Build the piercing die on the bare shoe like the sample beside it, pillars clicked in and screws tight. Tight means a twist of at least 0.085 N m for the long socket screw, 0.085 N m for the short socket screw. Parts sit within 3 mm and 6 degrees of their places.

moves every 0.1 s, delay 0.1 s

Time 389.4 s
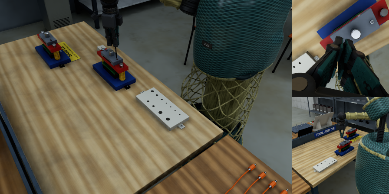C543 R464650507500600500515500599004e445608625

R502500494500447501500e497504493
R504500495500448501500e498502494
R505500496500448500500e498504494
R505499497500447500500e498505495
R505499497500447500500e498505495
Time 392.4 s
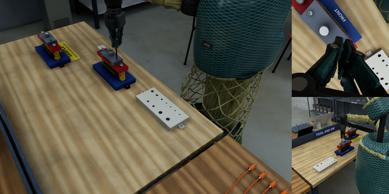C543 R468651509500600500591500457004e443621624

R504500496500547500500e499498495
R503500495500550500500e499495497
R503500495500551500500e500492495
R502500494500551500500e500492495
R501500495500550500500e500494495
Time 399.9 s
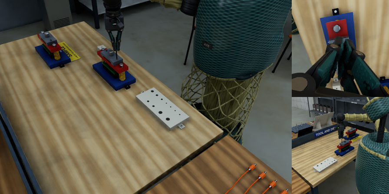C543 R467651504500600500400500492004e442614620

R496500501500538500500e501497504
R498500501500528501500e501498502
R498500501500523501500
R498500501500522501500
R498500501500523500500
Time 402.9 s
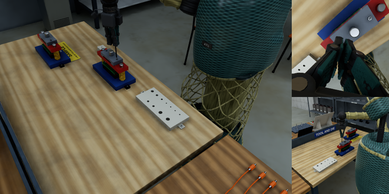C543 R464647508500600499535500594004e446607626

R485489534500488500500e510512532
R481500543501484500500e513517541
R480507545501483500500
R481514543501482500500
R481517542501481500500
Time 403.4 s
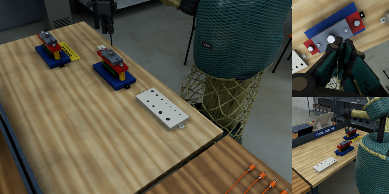C543 R456643526500600499513501599004e452612643

R481520542501482500500
R482522542500482500500
R483524541500481501500
R483524539500481501500
R483525538501482500500
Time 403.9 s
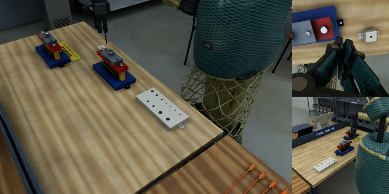C543 R446654549500600499478501597004e464623665

R483525537501483500500
R485522534500484501500
R488518529500486501500
R491514522501490501500
R493510515501493500500
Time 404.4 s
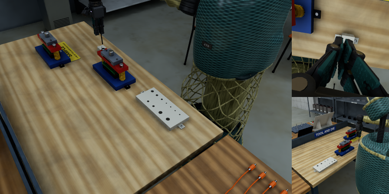C543 R438666567500600499451501587004e477632679

R497505508500496500500
hold
hold
hold
R500499499
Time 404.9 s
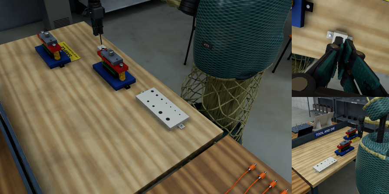C543 R435670572500600499443501582004e480634682

hold
R500499499
hold
R501499499
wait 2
R500505500500500501500
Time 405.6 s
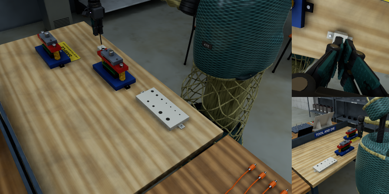C543 R435670572500600500443501582004e480634682

R500510500499500502500
R501510500
R501507500
R501505499
R501505499
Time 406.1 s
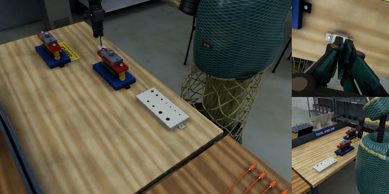C543 R435673572498600499443500582004e481634683

R501504500
R501504500
hold
hold
hold
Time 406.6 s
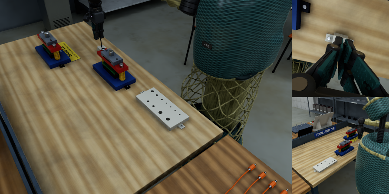C543 R435676572499600499443500582004e481635683

R500506500
R500513500
R500514500
R501511499
R501508499
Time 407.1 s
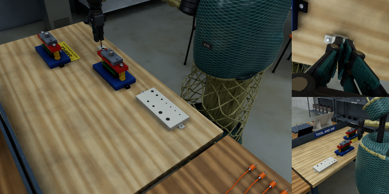C543 R435680572499600499443500582004e482635684

R501506500
R500503500
hold
hold
hold
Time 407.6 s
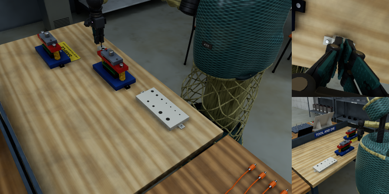C543 R435683572499600499443500582004e482635684

R501499500500500500540
R501499500500500500540
R500500499500500500540
R500500499500500500540
R501499500500500500521
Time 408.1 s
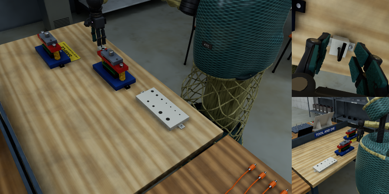C543 R435683572499600499443500582052e482635684

R501499500
hold
hold
R500493499
R501482500
R501471499
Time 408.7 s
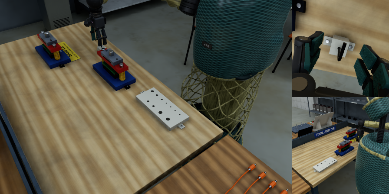C543 R435682572499600498443501582070e482635684

R501464499
R500461499
R500464499
R500469499
R501474499
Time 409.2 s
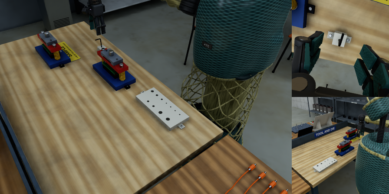C543 R435666572498600498444501583070e480633682

R501483500
R500492500
hold
hold
hold
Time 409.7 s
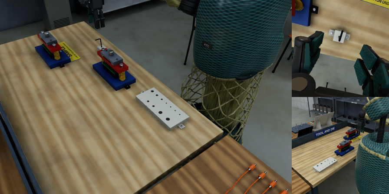C543 R435656572499600498443500582070e478632681

hold
hold
R501500499
hold
R501500500
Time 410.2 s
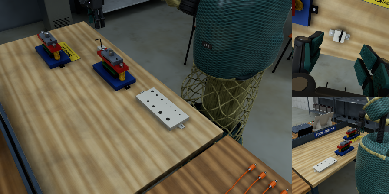C543 R435656572499600498443500582070e478632681

R501500500
hold
hold
hold
hold
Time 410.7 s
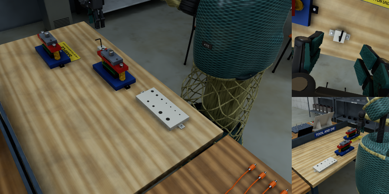C543 R435656572499600499443500582070e478632681

done
